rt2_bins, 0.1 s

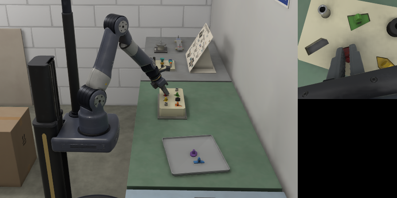R 420 355 74, 46 27 -85, 51 -86 0, 11. Base. Camera 399 -1549 930, -4 90 -43, 100 4 0

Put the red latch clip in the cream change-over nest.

0 128 128 128 128 128 128 255 128 128 128
